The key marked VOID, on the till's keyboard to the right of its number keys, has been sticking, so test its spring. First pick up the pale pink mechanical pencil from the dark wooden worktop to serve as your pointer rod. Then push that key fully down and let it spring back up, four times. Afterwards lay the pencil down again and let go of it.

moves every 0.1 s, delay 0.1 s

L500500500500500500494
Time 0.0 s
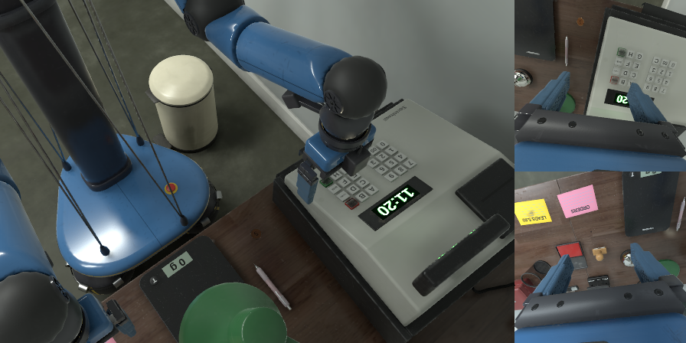C561 R447677278500600500578500562094e400643337 L532675344500600500578500562094e484642404

L497504497
L492510491500500500472
L486517482
L480522474499500499471
L476523469497500498500
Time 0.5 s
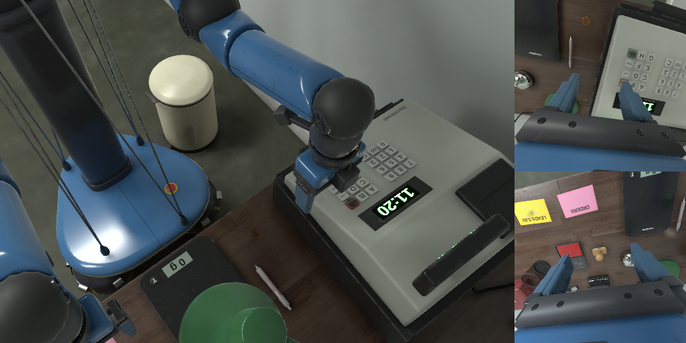C561 R447677278500600500578500562094e400643337 L527681339500600500578500562059e483642402

L475523468496500497486
L475524468496500497500
L476525469496500497500
R500499501 L481525474496500497500
L487525481496501497500
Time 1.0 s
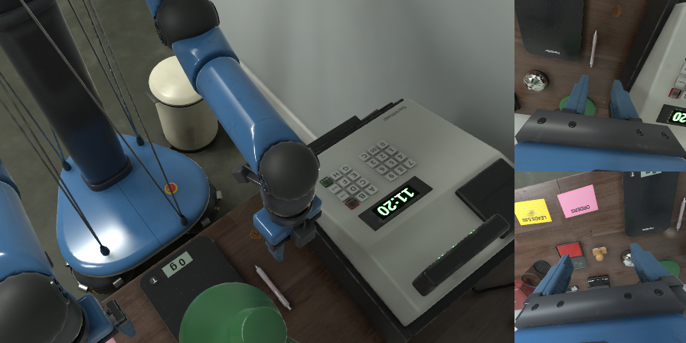C561 R447677277500600500578500562094e400643337 L514695321505600494578500562038e474641396

L492518489497501498500
L497507496
hold
hold
hold
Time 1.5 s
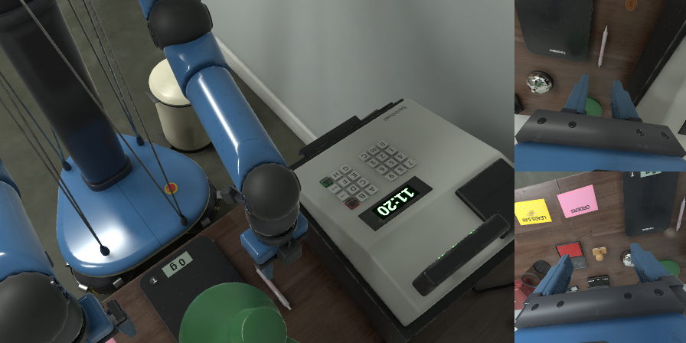C561 R447677278500600500578500562094e400643337 L511701317507599491579500561038e471640394

hold
L500501500
R500504500e500505500 L500505500e500506501
R500511500e500512500 L500510501e500513501
R500518500e500518500 L500517501e500519501
R500523500e499522501 L500523500e500521500
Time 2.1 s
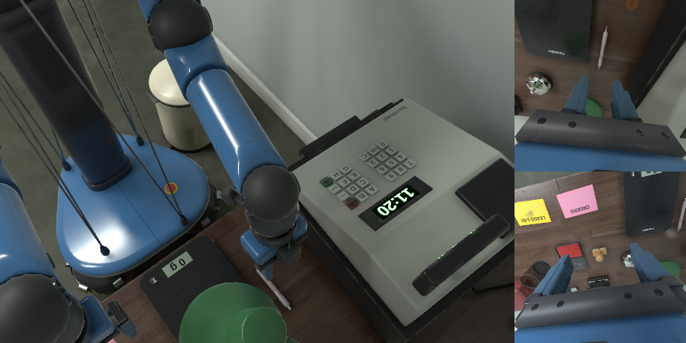C561 R447680278500600500578500562094e400645337 L511704317507599491579500561038e471643394

R500528500e499524501 L500528500e500521500
R500524500e499522501 L500524500e500521500
R499521501e500521500 L500521500e500521500
R499519501e500521500 L499519500e500521500
R500519501e500521500 L499519500e500521500
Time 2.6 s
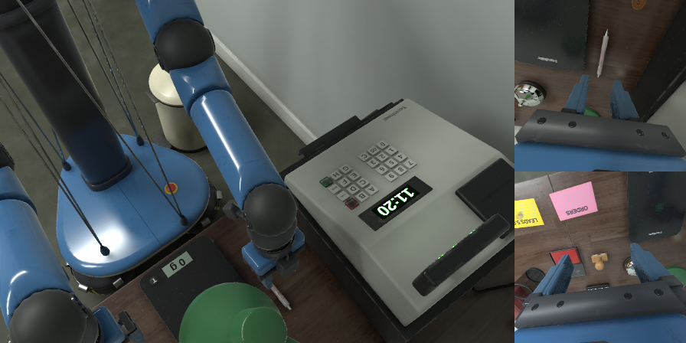C561 R447693277500600500578500562094e399657338 L511717317507599491579500561038e472654394

R500520500e500520500 L500520500e500521500
R500520500e500520500 L500520500e500521500
R500518500e500520500 L500518500e500521501
R500513500e501518499 L500513500e500521501
R500506500 L500506501
